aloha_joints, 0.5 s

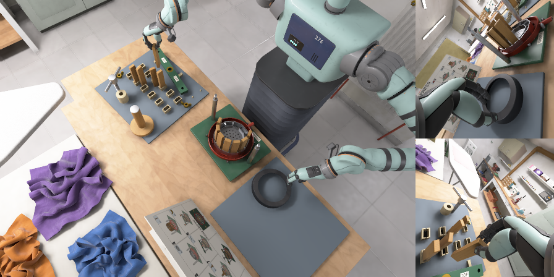R joints 67 87 -56 115 95 -112 130, 485 -398 200, 1 -1 -100, 64 -77 2, 7, tips 12 29 104, 21 48 106, 6 50 105. L joints -2 81 -6 130 72 -51 27, 401 324 92, 18 5 -98, -84 53 -12, 26, tips 12 -20 105, 20 -59 105, 5 -58 105. Torso joints 277. Base. Camera 800 266 952, -28 -28 -92, -77 64 4
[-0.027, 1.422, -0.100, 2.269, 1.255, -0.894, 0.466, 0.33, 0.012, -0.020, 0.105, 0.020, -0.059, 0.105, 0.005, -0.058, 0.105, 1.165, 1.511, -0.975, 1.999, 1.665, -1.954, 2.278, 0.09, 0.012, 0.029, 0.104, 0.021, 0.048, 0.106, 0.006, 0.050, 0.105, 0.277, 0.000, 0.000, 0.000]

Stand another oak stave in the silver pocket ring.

[-0.026, 1.422, -0.101, 2.268, 1.255, -0.894, 0.466, 0.33, 0.013, -0.020, 0.105, 0.020, -0.059, 0.105, 0.005, -0.058, 0.105, 1.107, 1.547, -0.856, 2.288, 1.607, -1.684, 1.852, 0.00, 0.014, 0.041, 0.101, 0.019, 0.042, 0.104, 0.005, 0.045, 0.103, 0.277, 0.000, 0.000, 0.000]
